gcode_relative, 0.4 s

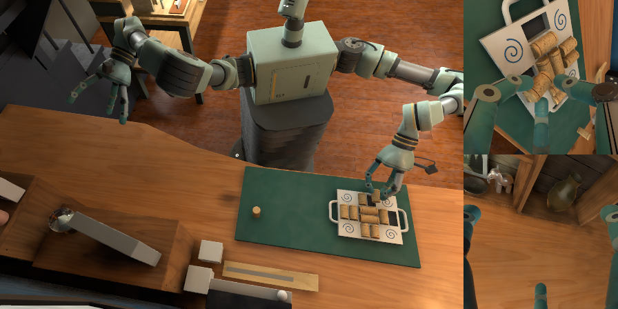R 202 -616 268, 69 -53 -49, -61 -79 -2, 142, tips 0 -82 147, 71 41 147, -71 41 147. L 522 161 78, 54 -35 -76, 80 -7 60, 27, tips 0 26 147, 17 -9 148, -17 -9 148. Base. Camera 754 -289 849, -50 3 -87, 16 99 -5

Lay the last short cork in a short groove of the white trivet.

T2 G91 G1 X2.1 Y-1.0 Z-13.7 A0.8 B-0.5 C-0.6 S11.9
